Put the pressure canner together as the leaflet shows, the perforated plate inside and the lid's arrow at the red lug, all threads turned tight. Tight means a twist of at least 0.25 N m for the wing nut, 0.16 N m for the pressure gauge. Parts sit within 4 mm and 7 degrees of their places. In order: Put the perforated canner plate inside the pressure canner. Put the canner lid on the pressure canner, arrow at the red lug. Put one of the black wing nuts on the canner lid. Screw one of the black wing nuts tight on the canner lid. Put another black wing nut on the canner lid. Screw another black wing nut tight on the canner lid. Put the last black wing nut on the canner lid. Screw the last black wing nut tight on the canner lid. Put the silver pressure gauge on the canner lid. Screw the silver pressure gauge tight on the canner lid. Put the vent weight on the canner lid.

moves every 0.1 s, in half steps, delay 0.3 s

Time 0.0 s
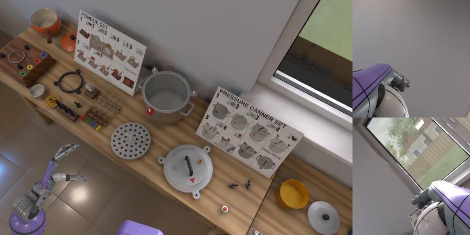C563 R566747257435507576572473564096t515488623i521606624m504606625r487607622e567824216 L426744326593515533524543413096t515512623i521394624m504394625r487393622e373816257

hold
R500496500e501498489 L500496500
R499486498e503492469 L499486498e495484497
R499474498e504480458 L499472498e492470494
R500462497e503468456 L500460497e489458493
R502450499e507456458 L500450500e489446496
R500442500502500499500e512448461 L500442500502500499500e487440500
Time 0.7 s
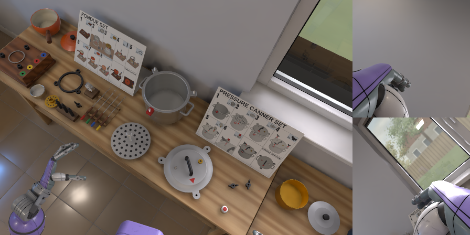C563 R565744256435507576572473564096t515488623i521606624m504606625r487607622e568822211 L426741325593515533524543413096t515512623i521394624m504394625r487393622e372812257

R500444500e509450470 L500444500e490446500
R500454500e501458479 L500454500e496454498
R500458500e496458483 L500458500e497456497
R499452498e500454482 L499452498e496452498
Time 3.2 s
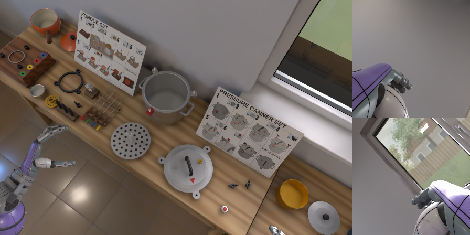C563 R565707256435507575571473564096t515488623i521606624m504606625r487607622e567784189 L429710330593522531520541411079t515500624i521407626m504405625r488405622e368770253

L542600572480504535500t500489500i500510500m500512500r500512500
L544604575479504538500t500492500i500503500m500501500r500505500e509462552
L543604574481504537500t500502500i500501500m500501500r500501500e528478562
L543606574479504538500t500499500i500502500m500503500r500502500e546490568
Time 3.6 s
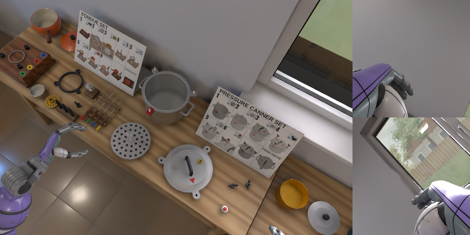C563 R565707256435507575572473564096t515488623i521606624m504606625r487607622e567783189 L436727341587543523509532406052t515486625i521420626m504419625r488418622e365762259

L543608571480502535500t501488498i500509499m500506499r500502500
L543604571481502534500t500499500i500502500m500501500r500501500
L545610569483502535500t500502500m500501500r500501500
L545608569483502535500
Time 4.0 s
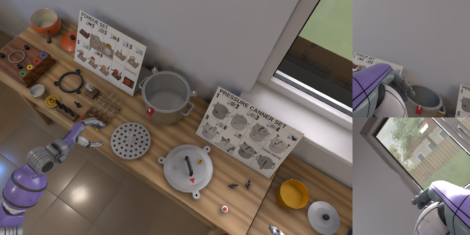C563 R565707257435507575572473564096t515488623i521606624m504606625r487607622e567783189 L444750356574567512498519402044t515483624i521424626m504423625r488423622e374759272

L545612567484502534500
L541612562486502533500
L538612555489500530500
L531598544492500525500m500499500
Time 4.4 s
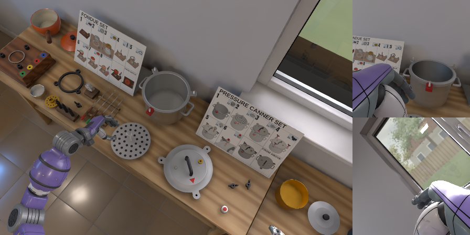C563 R565707257435507575572473564096t515488623i521606624m504606625r487607622e567783189 L452773370556583500494504400042t515482624i521425626m504425625r488424622e391760284

L523578531494500518500
L513554515
L505528506
L501512502
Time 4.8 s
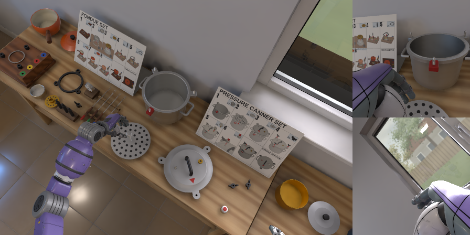C563 R566707257435507575572473564096t515488623i521606624m504606625r487607622e567783189 L458797380538592491492494401042t515482624i521425626m504425625r488424622e408758291

R500500500
L503500500498500501500
hold
L500500500500500500500
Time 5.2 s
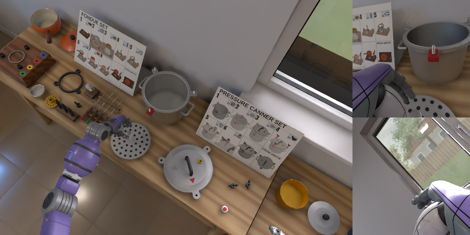C563 R565707256435507575571473564096t515488623i521606624m504606625r487607622e567783189 L459801381537593492493494400042t515482624i521425626m504424625r488424622e410759292

L500500500
L500500500
L500512500
L499528498
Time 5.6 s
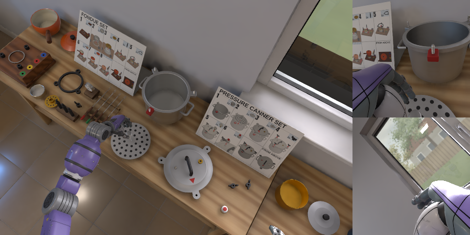C563 R566707257435507575571473564096t515488623i521606624m504606625r487607622e567784189 L459801381536593491493493400042t515482624i521425626m504424625r488424622e411759292

L499538498
L500536500
L500522500
L498508501
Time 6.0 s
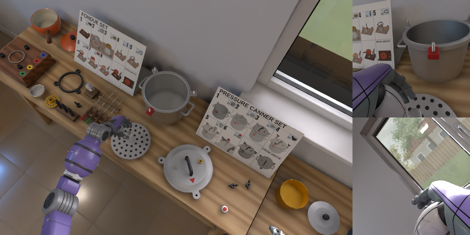C563 R565707257435507575571473564096t515488623i521606624m504606625r487607622e567784189 L459805381537593491493493400042t515482624i521425626m504424625r488424622e412760291

hold
L500500500
Lt500499500i500502500m500501500r500502500
Lt500493500i500508500m500507500r500507500
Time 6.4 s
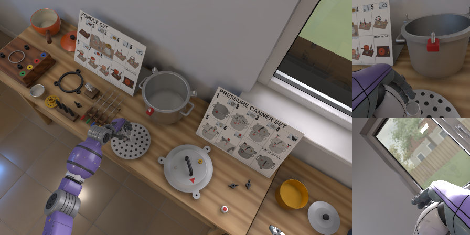C563 R565707257435507575571473564096t515488623i521606624m504606625r487607622e567783189 L459809381537593491493493400042t515482624i521425626m504424625r488424622e413761291

Lt500488500i500513500m500512500r500512500
Lt500489500i500509500m500512500r500511500
Lt500495500i500506500m500505500r500505500
Lt500501500i500503499r500503500
Lt500496498i500506498m500501499r500505500
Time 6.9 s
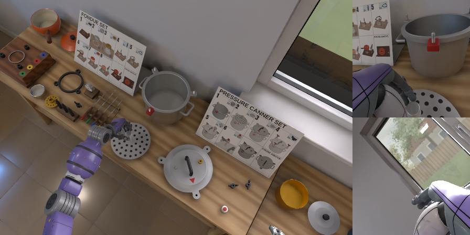C563 R565707257435507575571473564096t515488623i521606624m504606625r487607622e567783189 L459809381537593491493493400025t515473624i521434626m504433625r488434622e412761291

Lt501488497i500508498m500503499
L500498500t501487497i499508498m500503499
L500484500t501491498i499506498m500501499
L500464500t501490497i499507497m500502499
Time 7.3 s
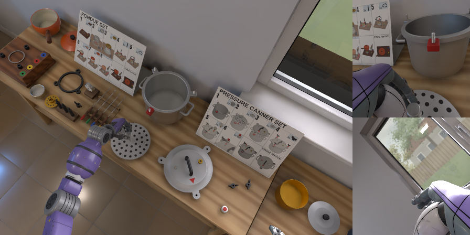C563 R565707257435507575571473564096t515488623i521606624m504606625r487607622e567784189 L459809381537593491493493400020t515472624i521437625m504436625r488440622e412761291

L499442498
L495428494t501488497i500510498m500504499r500501500
L494420492t502487497i500511498
L492420494t502485496i500512497m500505499e475472508
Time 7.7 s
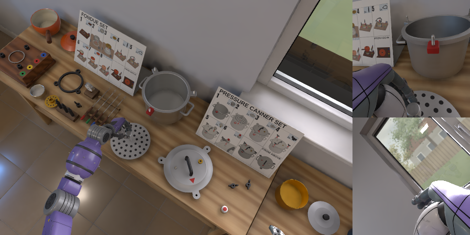C563 R565707257435507575571473564096t515488623i521606624m504606625r487607622e567783189 L459804381537593491493494400019t515471624i521436625m504437625r488442622e411760291

L492418491t502484495i499512496
L491412486
L488406473
L485398460t502485496m501504498
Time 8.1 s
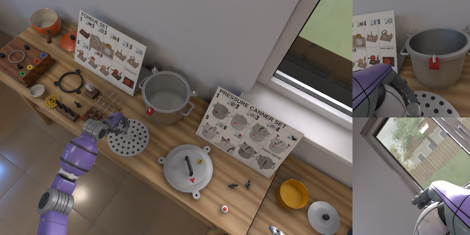C563 R565707257435507575571473564096t515488623i521606624m504606625r487607622e567784189 L457788380536593492493494400018t515470624i522437626m504437625r488443622e405755292

L482400447
L480402439
L478406433
L478408433
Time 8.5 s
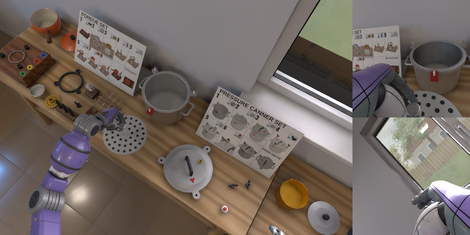C563 R565707257435507575571473564096t515488623i521606624m504606625r487607622e567784189 L455769373536593492493494400018t515470624i521437626m504438625r488443622e399750292

L478410430e462468492
L478410427e464464491
L476414427
L478418430
